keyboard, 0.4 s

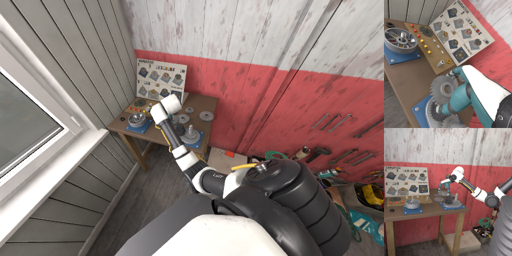R -118 534 537, -1 100 3, -19 -3 98, 80, tips 15 0 125, 24 95 127, 6 95 125, -10 43 56, -22 41 51. Base. Head -36 48. Camera 1490, 1 75 66, 100 -1 0

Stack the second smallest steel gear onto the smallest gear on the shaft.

> d79 r12 s26 e8 x15
